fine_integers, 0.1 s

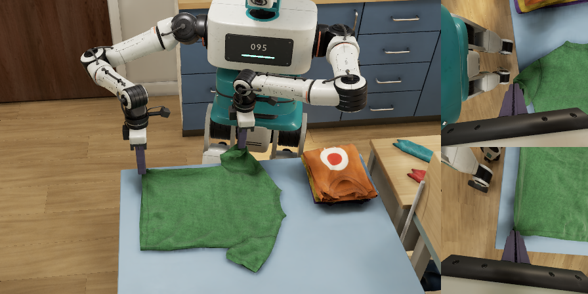R 396 -322 863, 10 3 -99, 96 26 10, 2. L 251 -28 886, -11 -2 -99, 96 26 -11, 2. Base. Camera 1582 76 2037, -75 -10 -66, -14 99 2
39646,-32207,86280,18698,24410,1249,187,25076,-2821,88589,-18654,-24332,1292,202,0,0,0

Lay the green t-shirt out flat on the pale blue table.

40257,-32072,86994,18836,24591,985,0,26434,-3138,90173,-18760,-24448,1446,0,4,-1,1
